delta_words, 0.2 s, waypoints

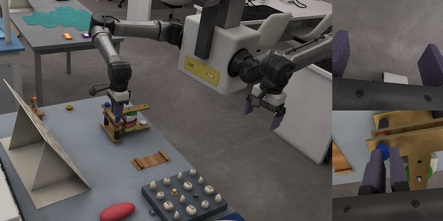R -96 800 1273, 0 100 0, -51 0 86, 10. L 389 602 1013, 0 100 0, -68 0 74, 94. Base. Camera 948, 7 52 85, 99 -13 0

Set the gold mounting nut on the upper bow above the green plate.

R left 37 up 7 away 32 tipaway 0 open 39 L left 1 B500500500
